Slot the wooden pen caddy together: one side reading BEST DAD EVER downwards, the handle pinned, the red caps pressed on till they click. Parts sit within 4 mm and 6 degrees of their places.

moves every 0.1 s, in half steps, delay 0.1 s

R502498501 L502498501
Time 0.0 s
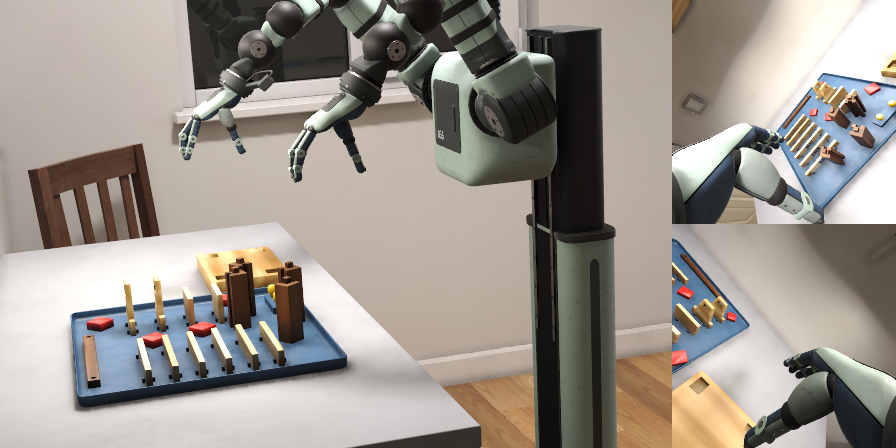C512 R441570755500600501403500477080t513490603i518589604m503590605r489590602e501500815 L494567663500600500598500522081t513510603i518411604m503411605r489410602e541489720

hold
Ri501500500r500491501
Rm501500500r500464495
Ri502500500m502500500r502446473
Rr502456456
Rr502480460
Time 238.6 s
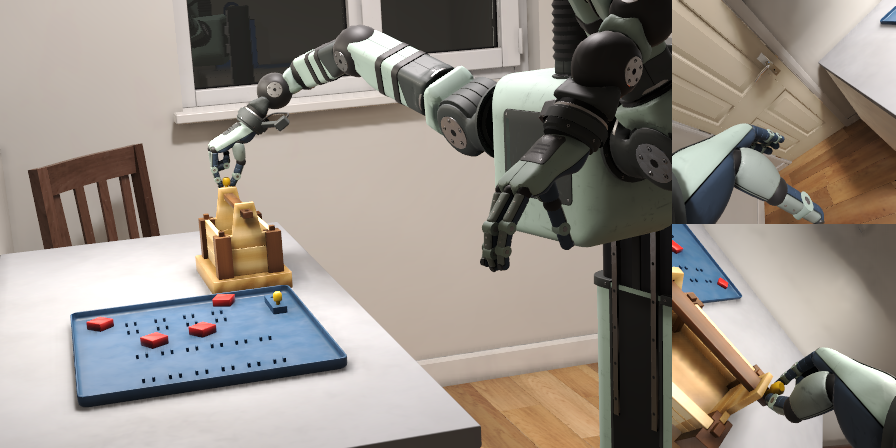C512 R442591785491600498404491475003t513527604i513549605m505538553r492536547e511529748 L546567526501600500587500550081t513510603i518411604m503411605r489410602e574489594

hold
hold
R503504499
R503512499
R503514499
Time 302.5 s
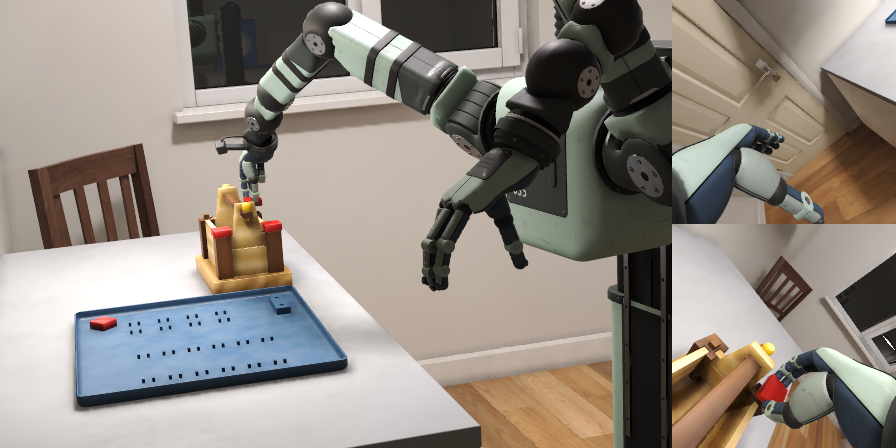C512 R456599785499600504473495596027t513519604i520558605m505558605r491536547e499517707 L531567512501600500591500540081t513510603i518411604m503411605r489410602e565489576

hold
hold
Rt500520494r500501500
R501496498
R502496497
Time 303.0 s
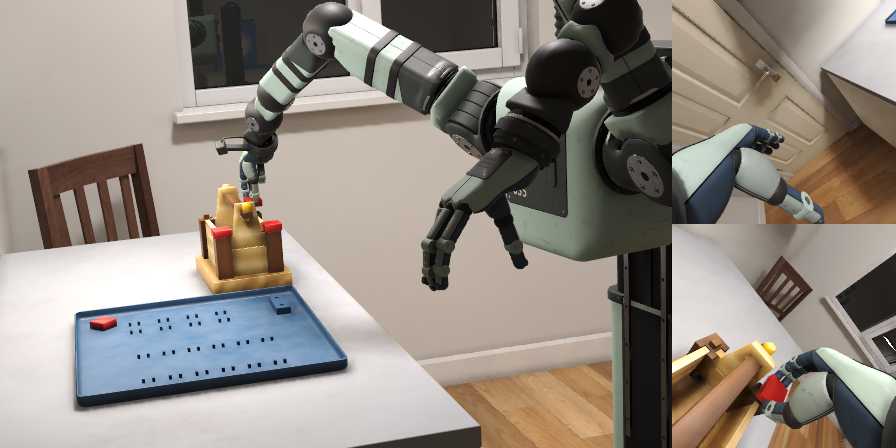C512 R455599785499600504473495596027t512519604i520558605m505558606r491536547e499517707 L531567512501600500591500540081t513510603i518411604m503411605r489410602e565489577

hold
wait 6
Rt503520495m500489496
R503498499501500498500
R501502498502502497500
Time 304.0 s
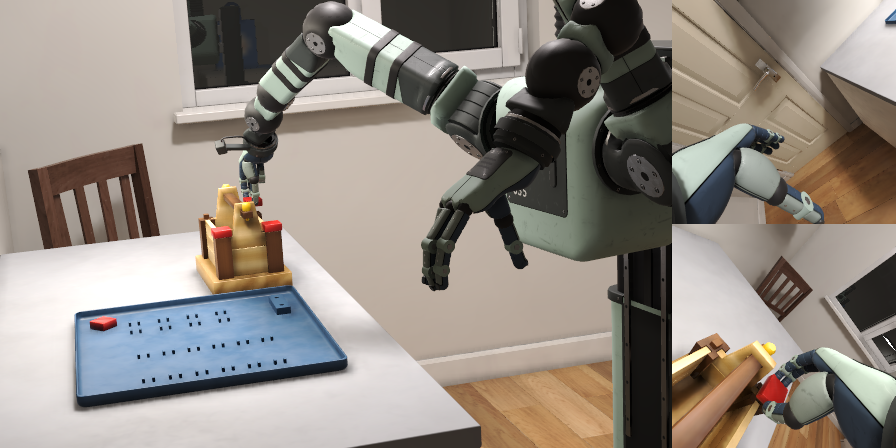C512 R455599785499600504473495596027t511519604i520558605m505558606r491536547e499517706 L531567512501600500591500540081t513510603i518411604m503411605r489410602e565489577

R499504497502502497500
R501504498
R504502500501500498500
R506504501
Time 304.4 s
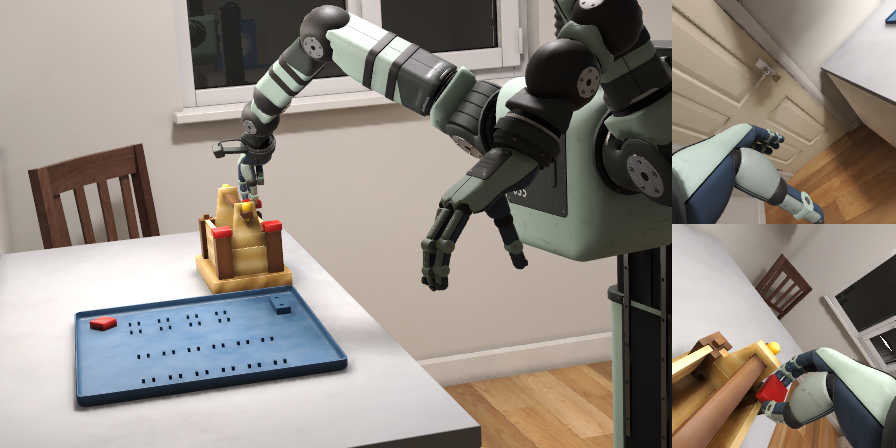C512 R455600785501600506474495596027t512519604i520558605m505558606r491536547e498519706 L530567512501600500591500540081t513510603i518411604m503411605r489410602e565489577

R503504502
R503506499
hold
R503502499
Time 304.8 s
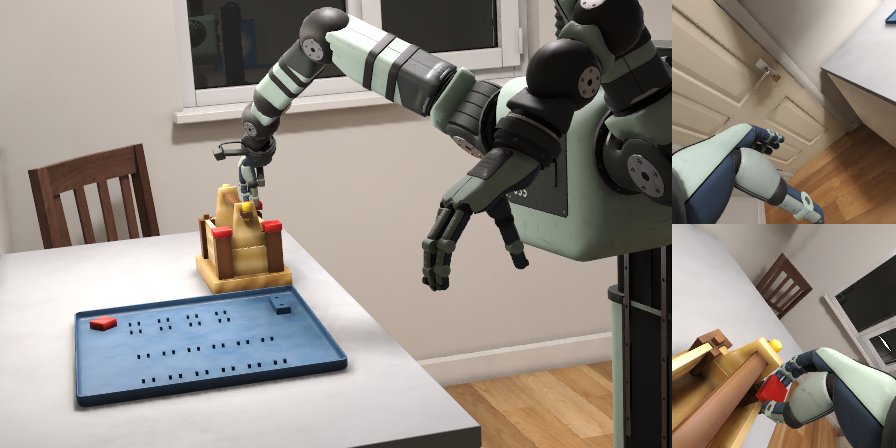C512 R455602785502600506474495596027t512519604i520558605m505558606r491536547e498519706 L531567512501600500591500540081t513510603i518411604m503411605r489410602e565489577

R503500499
hold
hold
hold
Rt502516496i499492498m500492497
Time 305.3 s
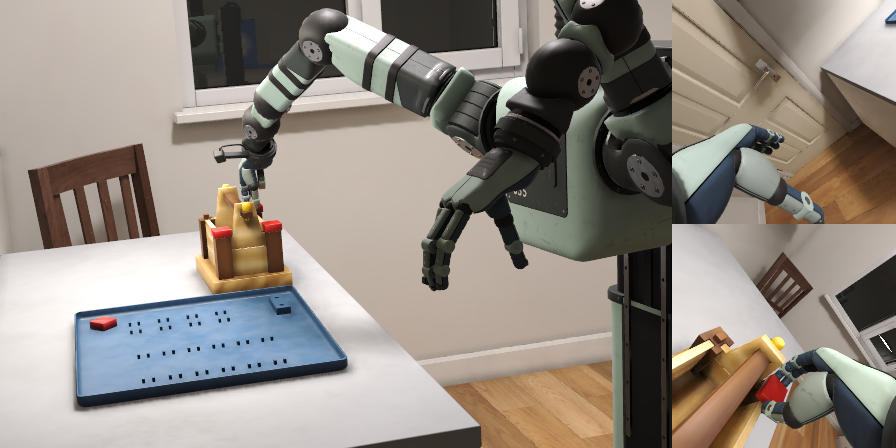C512 R455602785502600506474495596027t512519604i520558605m505558606r491536547e498520706 L531567512501600500591500540081t513510603i518411604m503411605r489410602e565489577

Rt501506499i500497499m500497499
Rt500499500i500501500m500501500
hold
Ri500501500m500501500
Rt500499500i500501500m500501500
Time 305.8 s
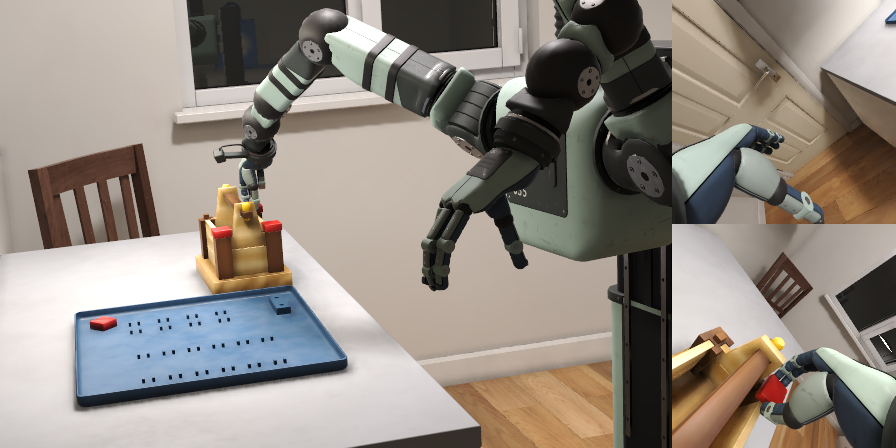C512 R455602785502600506474495596030t512516605i520559605m506559606r491536547e498520706 L531567512501600500591500540081t513510603i518411604m503411605r489410602e565489577

Rt500498500i500503500m500503500
Rt500494500i500506500m500507500r500499502
Ri500506500r500499504
Rt500497500r500499504
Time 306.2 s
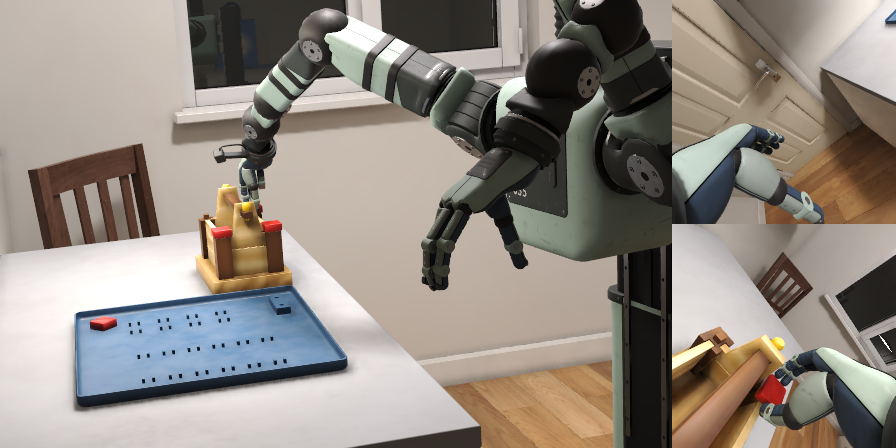C512 R455602785502600506474495596038t512513605i520564605m506564606r491536548e498520706 L531567512501600500591500540081t513510603i518411604m503411605r489410602e565489577

Rr500499505
Rr500499504
Rr501499504
hold
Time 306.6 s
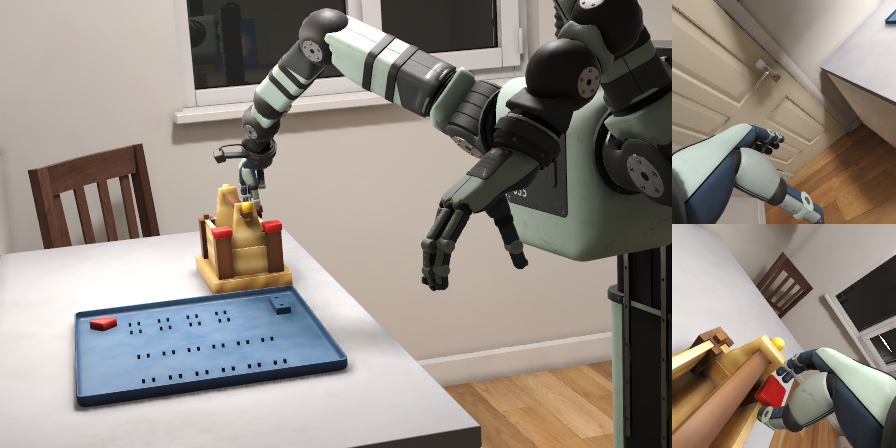C512 R455602785502600506474495596043t512511605i520566605m506567606r491534553e498520706 L531567512501600500591500540081t513510603i518411604m503411605r489410602e565489577

Rt500501500
R503490499
R503480499
R502478501
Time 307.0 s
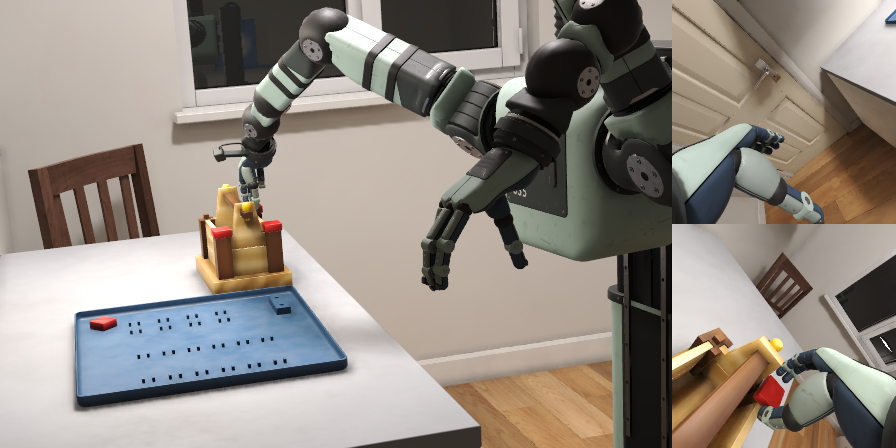C512 R455600785502600506474495596042t512512605i520566605m506567606r492534555e498519706 L531567512501600500591500540081t513510603i518411604m503411605r489410602e565489577

R500480507
R496486518
R494496529
R495502527
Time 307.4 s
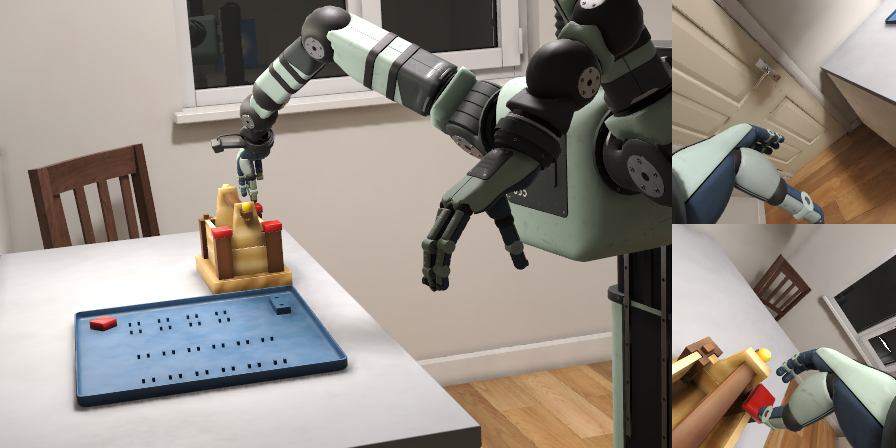C512 R454598789502600506474495596042t512512605i520566605m506567606r492534555e499520709 L531567512501600500591500540081t513510603i518411604m503411605r489410602e565489577

R497506517
R499508506
R501510498
R504512498
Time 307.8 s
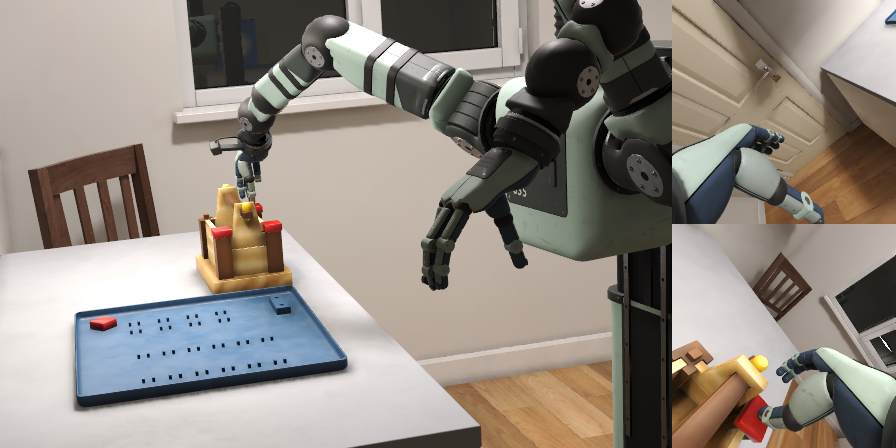C512 R453600791501600506474495596042t512512604i520566605m506567606r492534555e498523711 L531567512501600500591500540081t513510603i518411604m503411605r489410602e565489576

R506520499t501500500
R504526500
R503532502
R503532502
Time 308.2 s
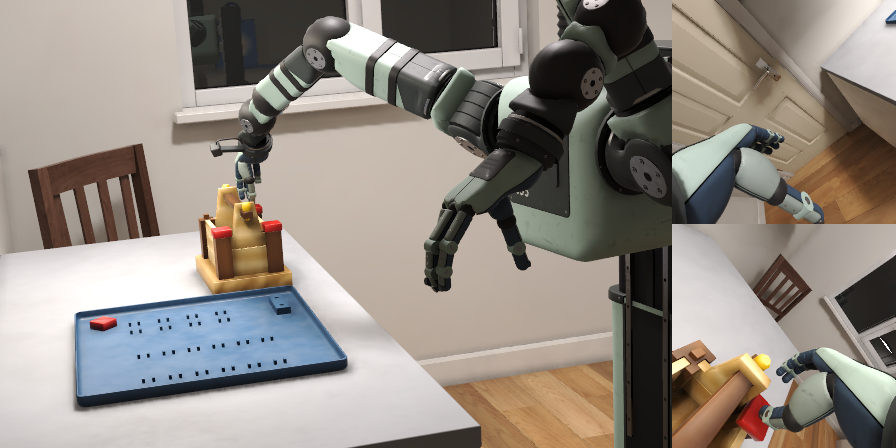C512 R453600791501600506474494596041t511513604i520566605m506567606r492534555e498524712 L531567511500600500591500540081t513510603i518411604m503411605r489410602e565489577

Rt502498501
hold
hold
R505536503t503497501
R505538503
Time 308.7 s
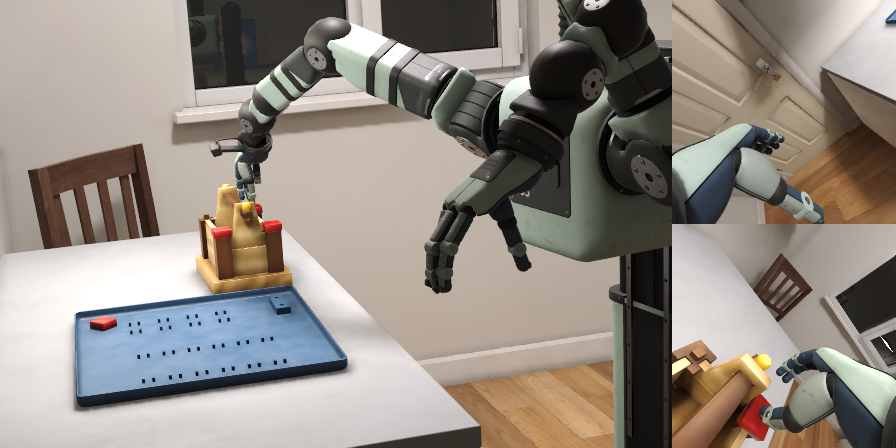C512 R453600791501600506474495596041t511513604i520566605m506567606r492534555e498524712 L531567511500600500591500540081t513510603i518411604m503411605r489410602e565489576

R505540503t503496502
Rt503496502
Rt503495502
hold
R503538502t504495501
R505520503t504495501
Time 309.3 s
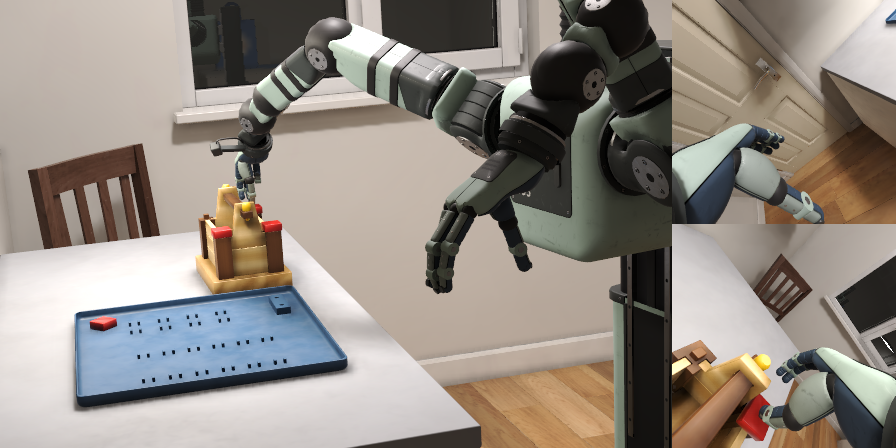C512 R453600791501600505474495596040t512513604i520566605m506567606r492534555e498524712 L531567511500600500591500540081t513510603i518411604m503411605r489410602e565489577

R505502503t504494501
R503490502e496492483
R503482495
R511484478t499500500
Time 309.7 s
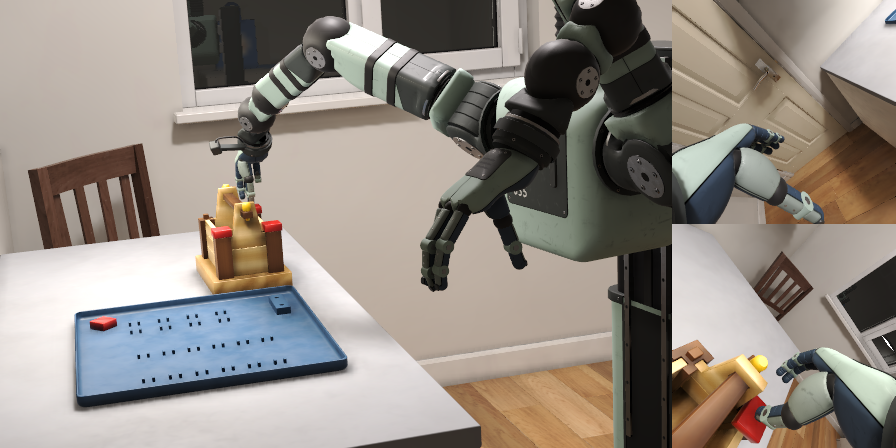C512 R453599792502600505474496596045t515509605i520566605m506567606r492534555e498522710 L530567512501600499591500540081t513510603i518411604m503411605r489410602e565489577

R516492463t498503499
R514504469499498502500t497504499
R507512481
R504518493
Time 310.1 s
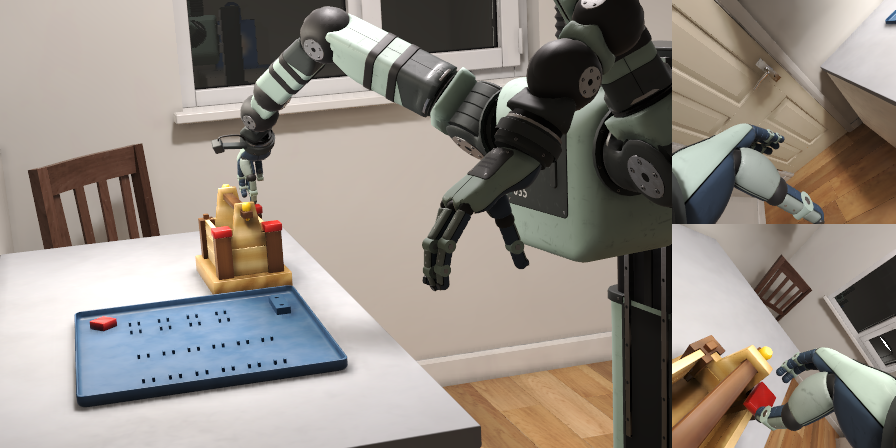C512 R455599785501600505473495596043t513511605i520566605m506567606r492534555e498519706 L531567511500600500591500541081t513510603i518411604m503411605r489410602e566489577

R504518498
R503512499
R501504498
hold
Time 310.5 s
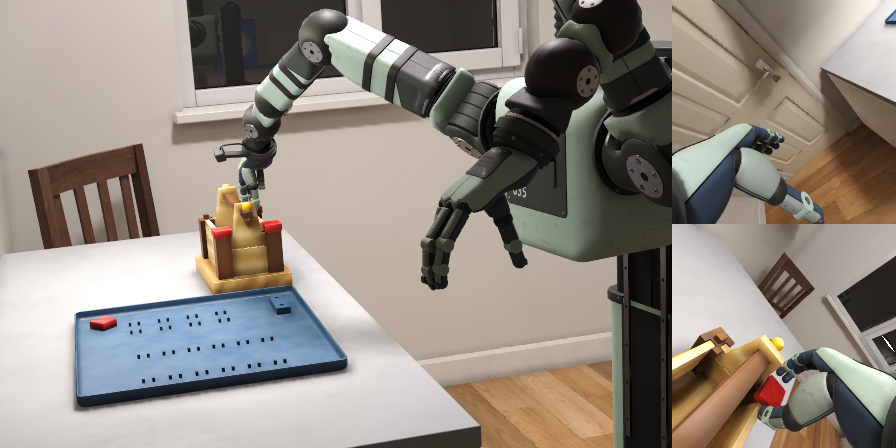C512 R455602785501600505473496596042t512512604i520566605m506567606r492534555e498520706 L530567512501600500591500540081t513510603i518411604m503411605r489410602e566489577

R504498498
hold
hold
R502500501t500501500i500498500m500497499
Rt500505500i500495500m500494499
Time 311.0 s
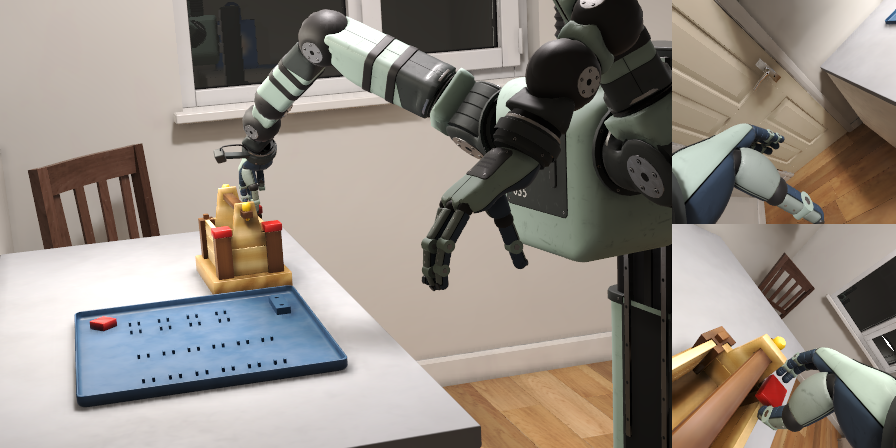C512 R455603785501600505473496596042t512512604i520566605m506567606r492534555e497520706 L531567512501600500591500540081t513510603i518411604m503411605r489410602e566489577

hold
Rt500505500i500495500m500495500
Rt500504500i500495500m500496500
Rt500504500i500495500m500496500
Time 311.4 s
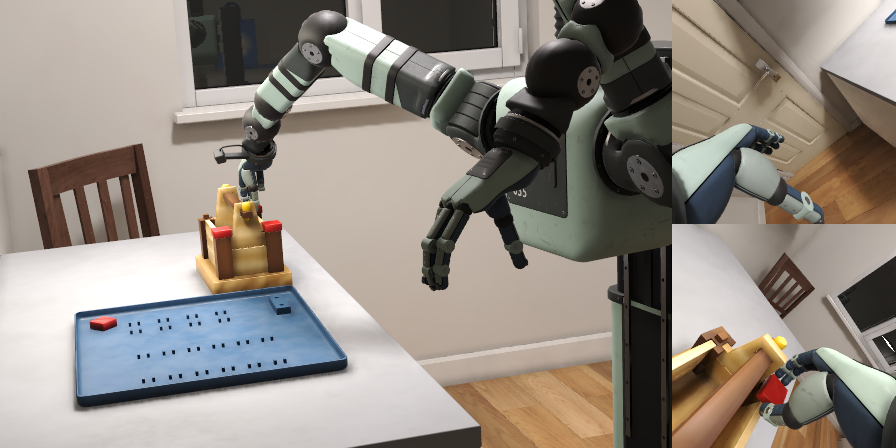C512 R455603785501600505473496596031t513517605i520561605m506560605r492534555e497520706 L531567512501600500591500540081t513510603i518411604m503411605r489410602e566489577

Rt500499500i500495500m500495500
Rt501507498i499497499m500498499
R504496498t501516496i499495498m499495498r500500498
R504492498t502523494i499493498m499493497
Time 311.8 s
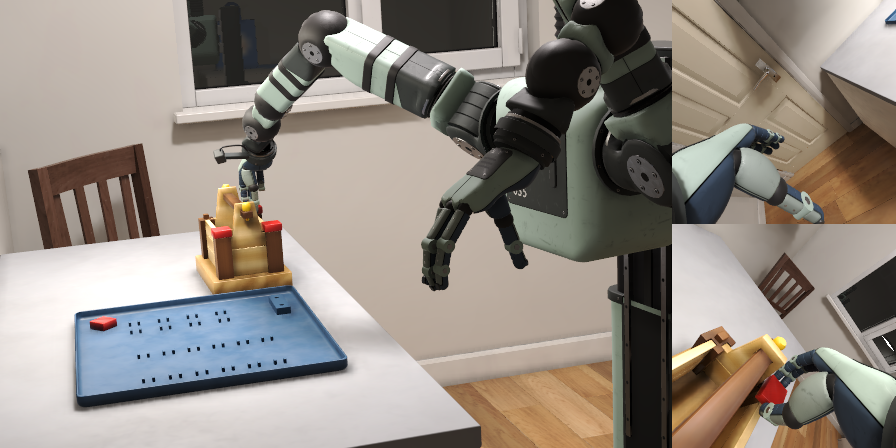C512 R455603785501600505473496596029t513517604i520558605m506558605r492534555e497520706 L531567512501600500591500540081t513510603i518411604m503411605r489410602e566489577

R503486499t502520495i499491498r500500497
R503484499i499490498m500491497
R501488498t501519495r500500498
R501492498r500500498
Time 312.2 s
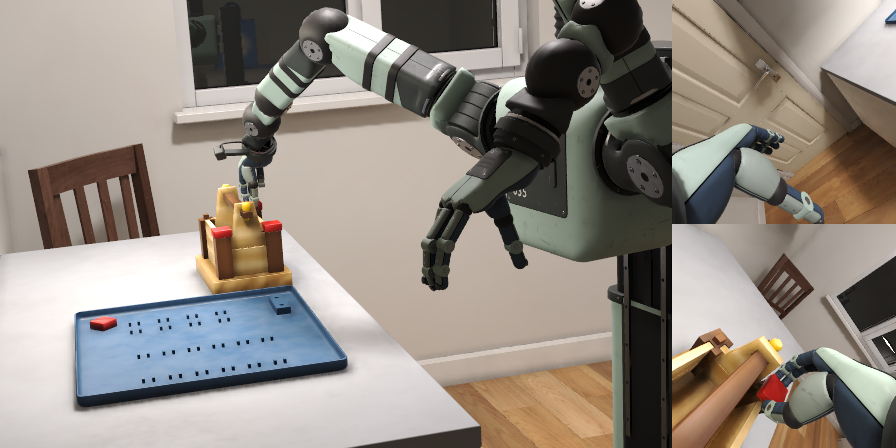C512 R455601785501600505473496596027t513519604i520558605m505558605r492534552e498519706 L531567512501600500591500540081t513510603i518411604m503411605r489410602e566489577

hold
Rr500500498
hold
Rr500500498
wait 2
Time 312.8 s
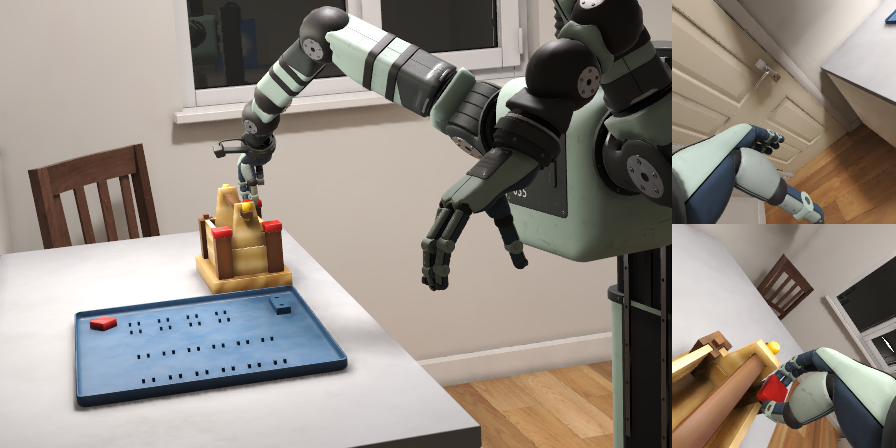C512 R455600785501600505473496596027t512519604i520558605m506558605r492534548e498519706 L531567512501600500591500540081t513510603i518411604m503411605r489410602e566489577

Rr499501499
hold
R503502499
R503506499
R503508499r500501499
R503508499
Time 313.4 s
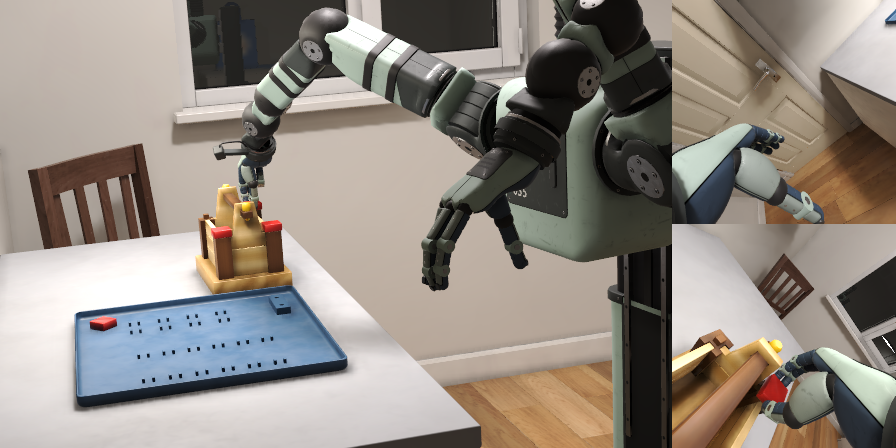C512 R455602785501600505473496596027t512519604i520558605m506558605r491535547e498520706 L531567512501600500591500540081t513510603i518411604m503411605r489410602e566489577

R503508499
R503504499
hold
R504500498
hold
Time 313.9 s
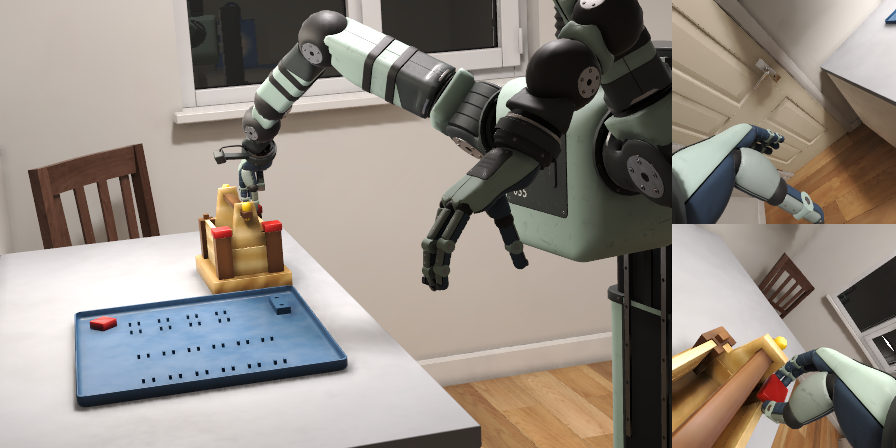C512 R455603785501600505473496596027t512519604i520558605m506558605r491536547e497520706 L531567512501600500591500540081t513510603i518411604m503411605r489410602e566489577

R503500499
Rt502515497i499493498m499493498
Rt501505499i500497499m500498499
Rt500499500i500501500m500501500
hold
Ri500501500m500501500
Rt500499500i500501500m500501500
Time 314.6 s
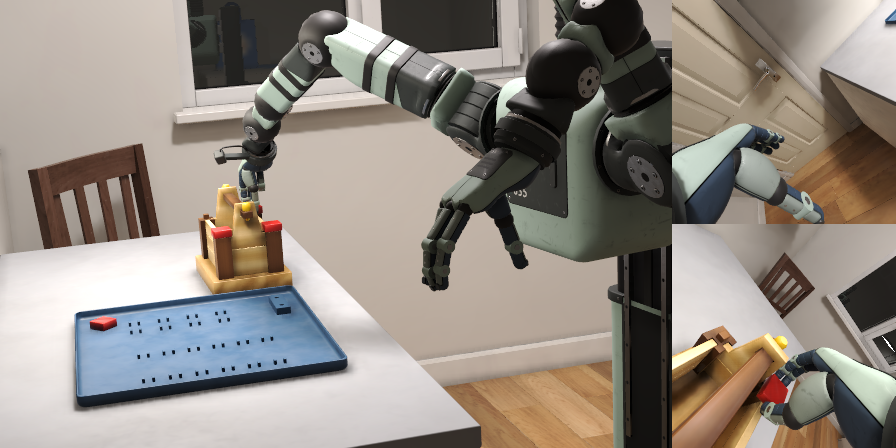C512 R455603785501600505473496596031t512517604i520560605m505560605r491536547e497520706 L531567512501600500591500540081t513510603i518411604m503411605r489410602e566489577

Rt500497500i500503500m500503500
R503498499t500494500i500507500m500506500r500499502
Rr500499504
Rt500498500r500499504
Rr500499505
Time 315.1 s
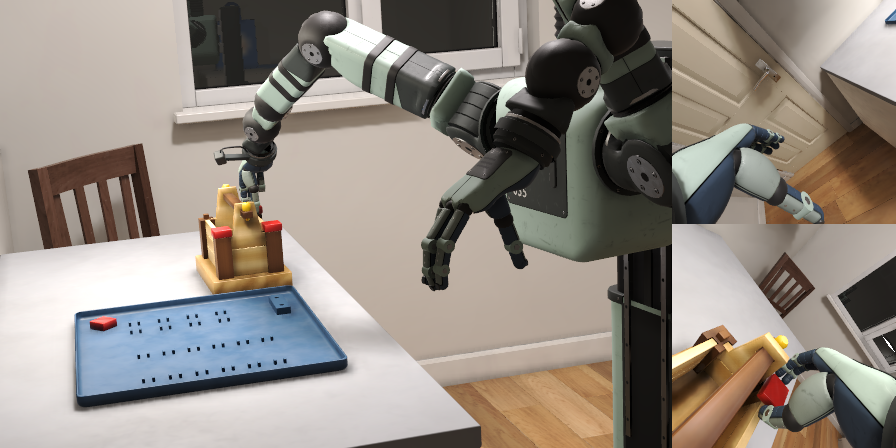C512 R455603785501600505473496596042t512512604i520566605m506565605r491535549e497520706 L531567512501600500591500540081t513510603i518411604m503411605r489410602e566489577

Rm500501500r500499504
Rr500499504
hold
hold
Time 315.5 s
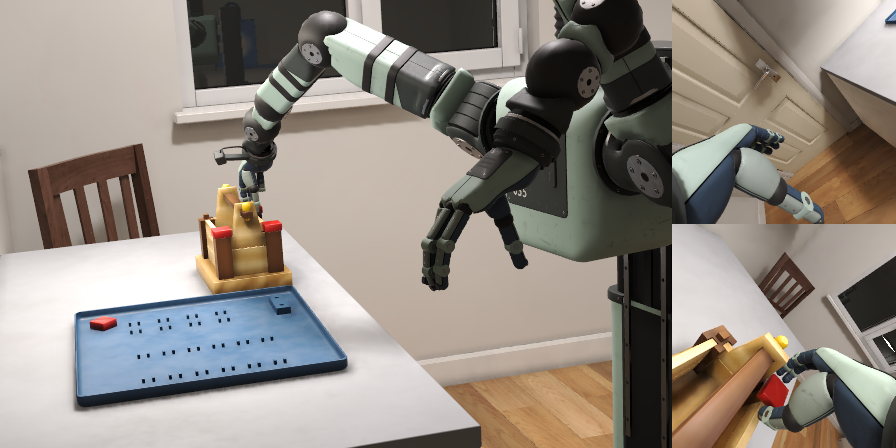C512 R455603785501600505473496596042t512512604i520567605m506567605r491534555e497520706 L531567512501600500591500540081t513510603i518411604m503411605r489410602e566489577

R503484499t501499500i500501500m500501500
R502468497
R500448493
R493430484501498498500
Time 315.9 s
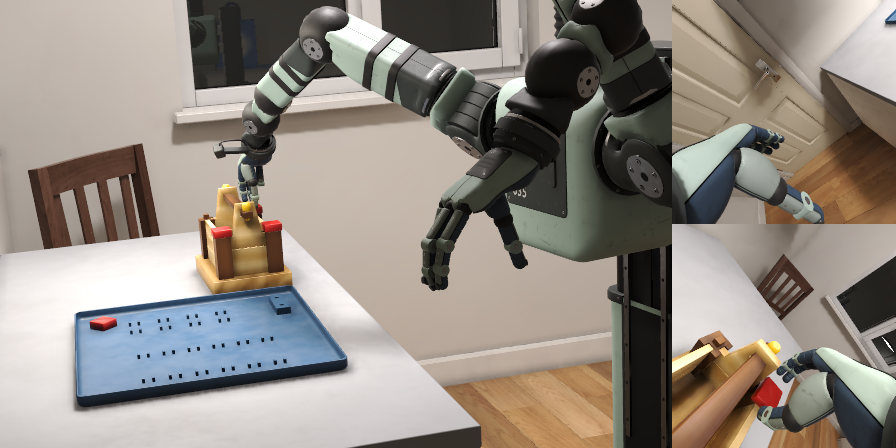C512 R455597784501600505473496596043t513511604i520568605m506567605r491534555e499517705 L531567512501600500591500540081t513510603i518411604m503411605r489410602e566489577

R479422461501492498500
R463426435499486497500
R451446416500482496500
R445470405500480496500
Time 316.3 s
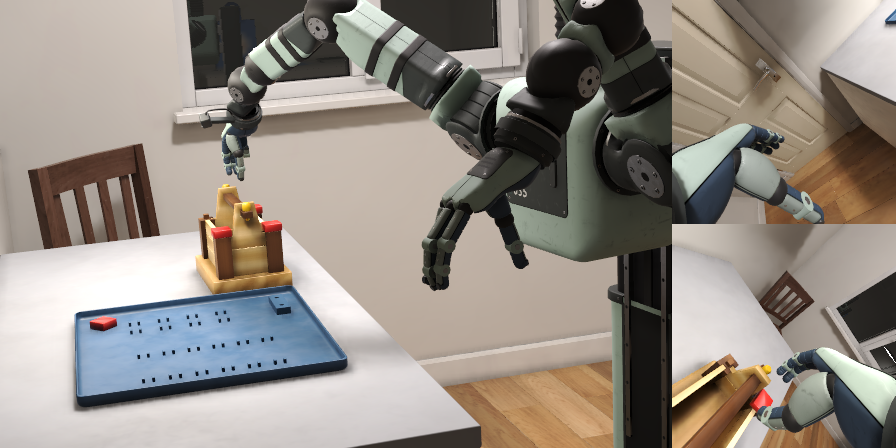C512 R447582772503600505464496593044t513511604i520568605m506567605r491534555e500509695 L531567512501600500591500540081t513510603i518411604m503411605r489410602e566489577

R441490401500478496500
R438502399500478496500
R440512400500478496500
R441518401499478497500
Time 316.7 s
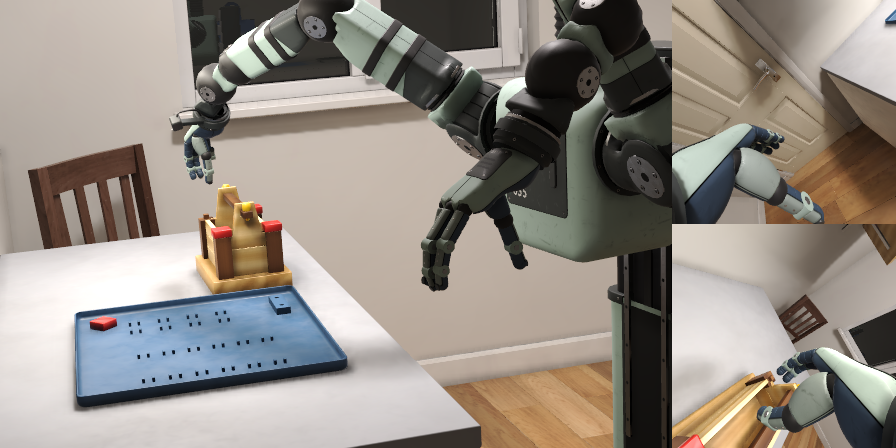C512 R432582750505600507449497586044t513511604i520568605m506567605r491534555e498510683 L531567512501600500591500540081t513510603i518411604m503411605r489410602e566489577

R443524402499478497500
R440530402500478496500
R442536403502480497500
R444542404501480498500
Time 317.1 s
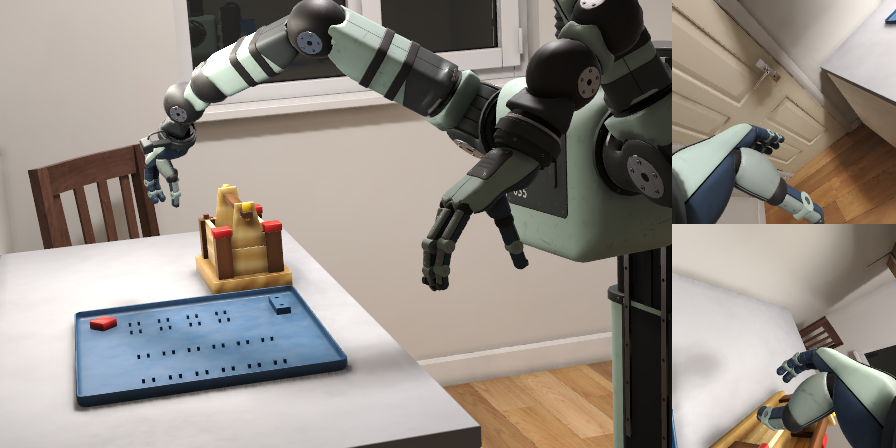C512 R419589729507599508435498576044t513511604i520568605m506567605r491534555e493516674 L531567512501600500591500540081t513510603i518411604m503411605r489410602e566489577

R446546408499480497500
R448550412502480497500
R448556412502480497500
R452560417501482498500
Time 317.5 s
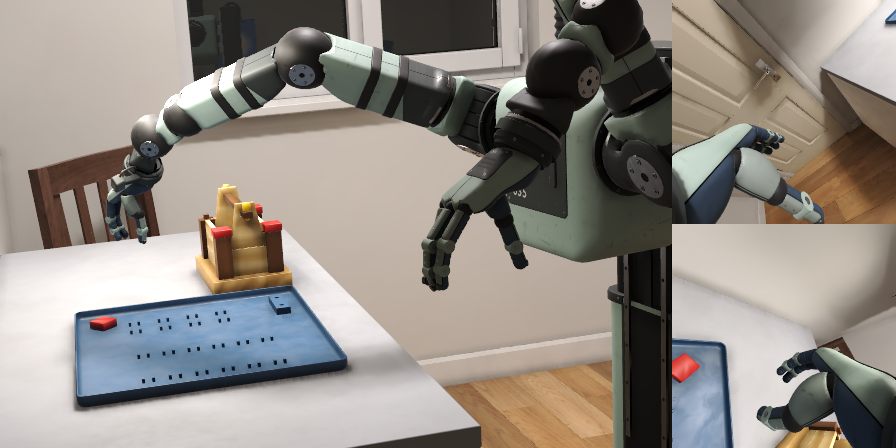C512 R406601709509599511424500565044t513511604i520568605m506567605r491534555e488528668 L531567512501600500591500540081t513510603i518411604m503411605r489410602e566489577

R458562430501484498500
R467560442501486498500
R479556461500492500500
R490550478500496500500
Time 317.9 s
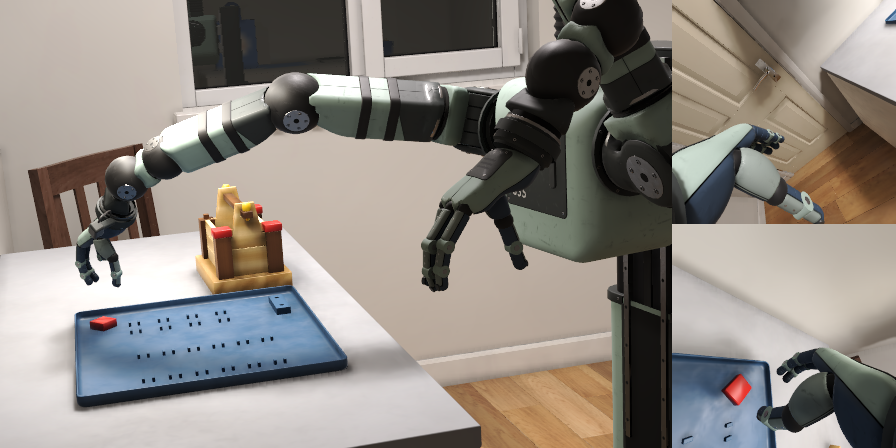C512 R397614696509599512418500558044t513511604i520568605m506567605r491534555e484544667 L531567512501600500591500540081t513510603i518411604m503411605r489410602e566489577

R497538489
R500522496499498502500
R503510499
hold
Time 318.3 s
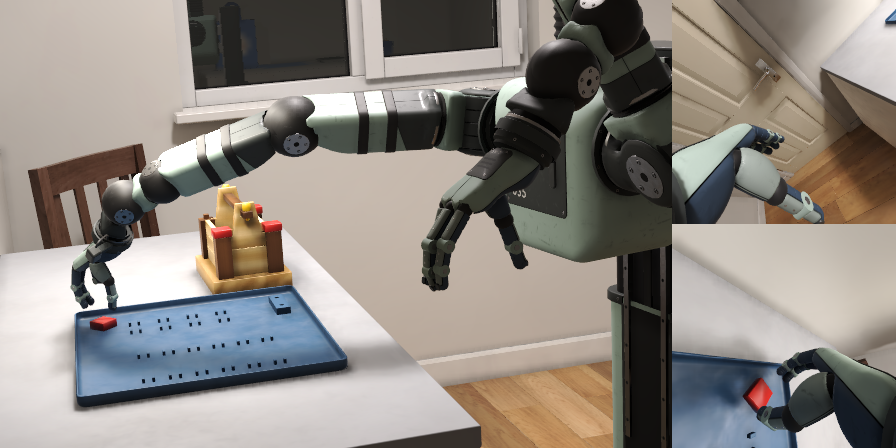C512 R396621694508599512418500557044t513511604i520568605m506567605r491534555e484550668 L531567512501600500591500540081t513510603i518411604m503411605r489410602e566489577

hold
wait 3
R504496500
hold
hold
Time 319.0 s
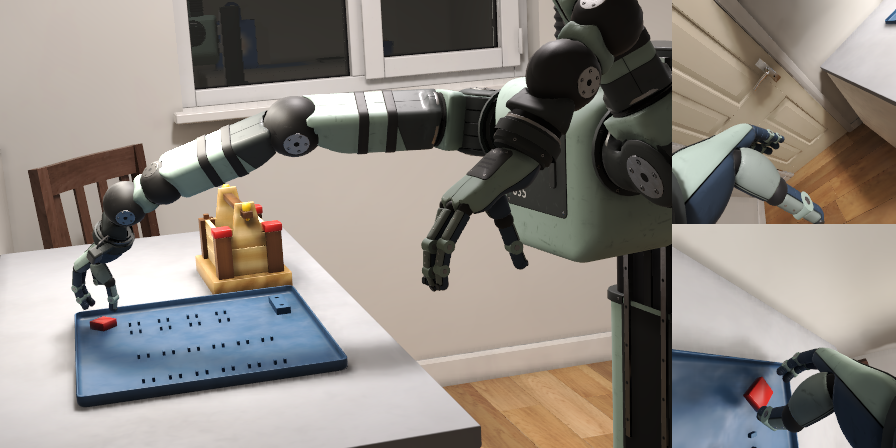C512 R397620695508599512418500557044t513511604i520568605m506567605r491534555e484549668 L531567512501600500591500540081t513510603i518411604m503411605r489410602e566489577

hold
R502508504503502499500
R501518506
R503526507503502499500
R503528502
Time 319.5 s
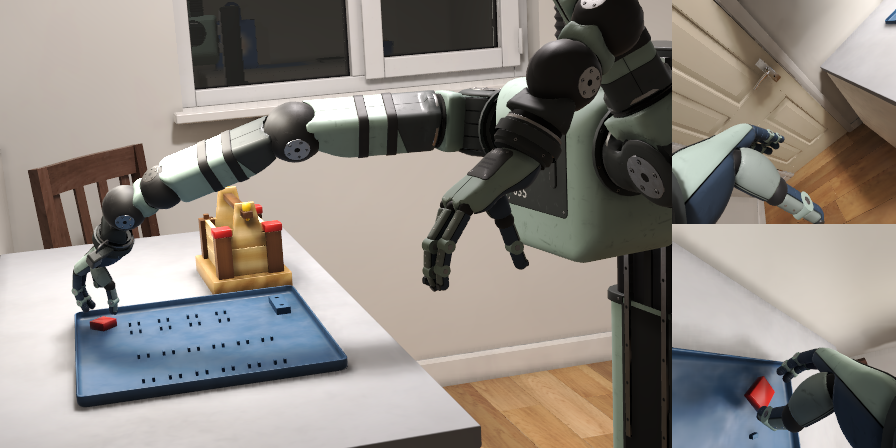C512 R396623696509599513418499558044t513511604i520568605m506567605r491534555e483554669 L531567512501600500591500540081t513510603i518411604m503411605r489410602e566489577

R504520500
R504510500
R503504499
hold
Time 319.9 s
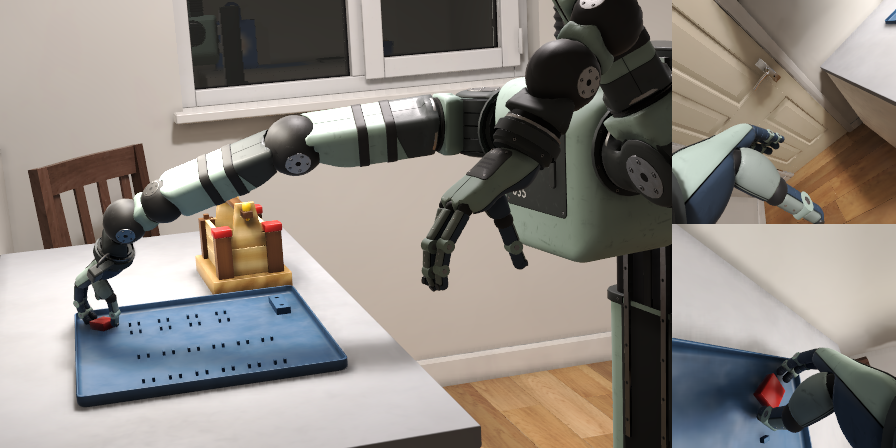C512 R396628696509599514418499558044t513511604i520568605m506567605r491534555e483558670 L531567512501600500591500540081t513510603i518411604m503411605r489410602e566489577

hold
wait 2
Rt500502500i500498500m500499500
R506498499t500505500i500495500m500495500
hold
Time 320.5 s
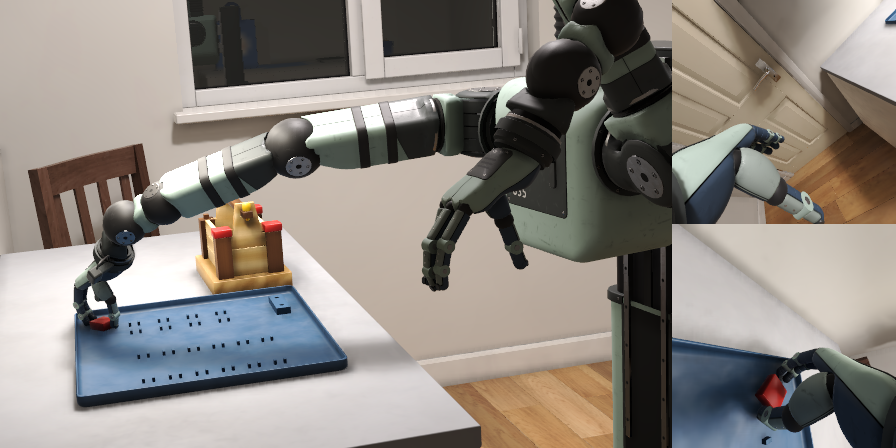C512 R396628696509599514418499558041t513513604i520566605m506566605r491534555e483558670 L531567512501600500591500540081t513510603i518411604m503411605r489410602e566489577

Rt500505500i500495500m500495500
Rt500504500i500495500m500495500
Rt500504500i500495500m500495500
Rt499504500i500495500m500495500
